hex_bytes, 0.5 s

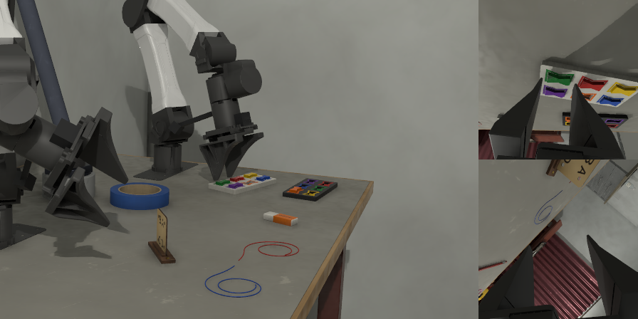R -166 291 1071, 88 47 12, 21 -59 78, 75. L -19 374 1619, 24 95 -20, 62 0 79, 42. Camera 405, 1 21 98, 100 -4 0

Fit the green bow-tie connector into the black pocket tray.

80080080080080080000082E7FB85B80B801807713
